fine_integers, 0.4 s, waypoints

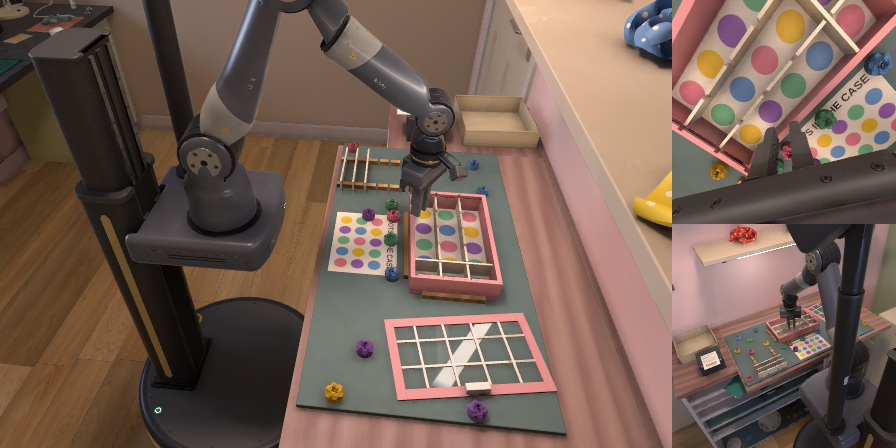R 486 16 84, 0 -1 -100, -54 -84 1, 16. Base. Camera 391 -794 734, -8 75 -66, 99 10 0
48627,1592,8400,30090,-8762,7,1592,0,0,0

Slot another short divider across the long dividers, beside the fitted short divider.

43566,10206,8431,27613,-14888,-8,1592,-4,-23,0
